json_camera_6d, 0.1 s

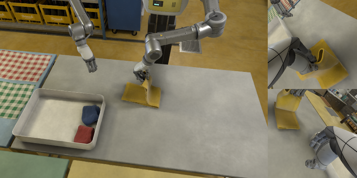R -261 -141 1255, 0 62 79, 51 68 -53, 44, tips 14 20 134, 24 81 136, 6 81 135, -12 81 131. L 67 -65 1182, 32 65 69, 91 -3 -40, 0, tips 17 -39 135, 26 -54 136, 10 -56 137, -11 -52 132. Base. Camera 1065, 1 -62 -79
{"right": {"position": [-0.261, -0.141, 1.255], "rotation": [0.863, -0.396, 0.315, 0.506, 0.681, -0.530], "gripper": 0.044, "thumb": [0.014, 0.020, 0.134], "index": [0.024, 0.081, 0.136], "middle": [0.006, 0.081, 0.135], "ring": [-0.012, 0.081, 0.131]}, "left": {"position": [0.067, -0.065, 1.182], "rotation": [0.242, -0.760, 0.603, 0.914, -0.030, -0.404], "gripper": 0.000, "thumb": [0.017, -0.039, 0.135], "index": [0.026, -0.054, 0.136], "middle": [0.010, -0.056, 0.137], "ring": [-0.011, -0.052, 0.132]}, "base": [0.000, 0.000, 0.000]}

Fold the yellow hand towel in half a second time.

{"right": {"position": [-0.261, -0.141, 1.255], "rotation": [0.863, -0.396, 0.314, 0.505, 0.682, -0.529], "gripper": 0.044, "thumb": [0.014, 0.021, 0.134], "index": [0.024, 0.081, 0.136], "middle": [0.006, 0.081, 0.135], "ring": [-0.012, 0.081, 0.131]}, "left": {"position": [0.091, -0.073, 1.163], "rotation": [0.242, -0.761, 0.602, 0.925, -0.007, -0.380], "gripper": 0.000, "thumb": [0.022, -0.078, 0.116], "index": [0.019, -0.033, 0.125], "middle": [0.005, -0.041, 0.129], "ring": [-0.011, -0.052, 0.131]}, "base": [0.000, 0.000, 0.000]}
